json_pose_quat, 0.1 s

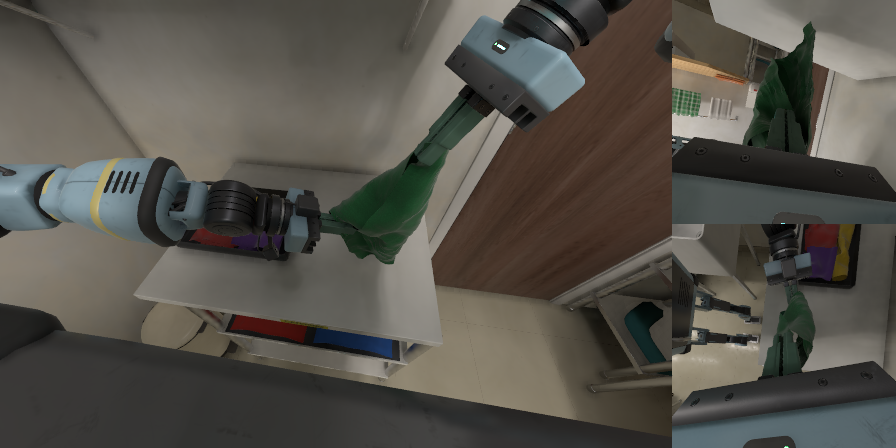R 441 -67 363, -8 47 -88, 95 30 7, 2. L 454 26 184, 28 -88 -39, 95 30 2, 2. Base. Head 8 50. Camera 177 11 518, 64 9 -76, 15 -99 0
{"right": {"position": [0.441, -0.067, 0.363], "rotation": [0.176, -0.566, -0.787, -0.171], "gripper": 0.002}, "left": {"position": [0.454, 0.026, 0.184], "rotation": [0.451, 0.496, 0.669, -0.321], "gripper": 0.002}, "base": [0.000, 0.000, 0.000], "head": [0.146, 0.867]}

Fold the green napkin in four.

{"right": {"position": [0.436, -0.073, 0.360], "rotation": [0.213, -0.581, -0.759, -0.200], "gripper": 0.000}, "left": {"position": [0.450, 0.032, 0.191], "rotation": [0.426, 0.515, 0.675, -0.312], "gripper": 0.001}}
